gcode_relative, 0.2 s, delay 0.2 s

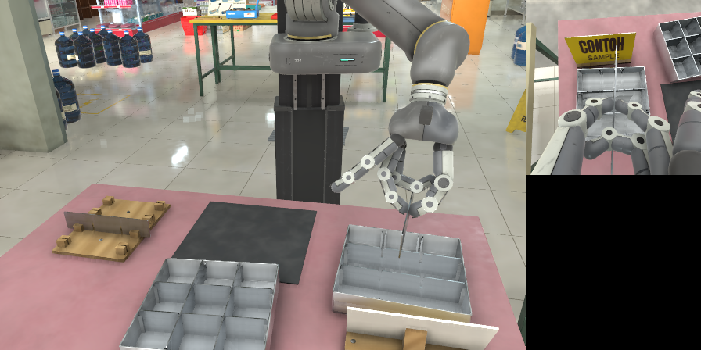R 651 163 962, 47 -16 -87, -31 -95 1, 0, tips 0 -10 175, 30 123 159, 0 11 174, -30 -25 119. Camera 1329 -22 1350, -89 -9 -44, -8 100 -4

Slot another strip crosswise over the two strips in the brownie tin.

G91 G1 X1.0 Y5.2 Z-19.6 A0.3 B0.5 C0.4 S0.0
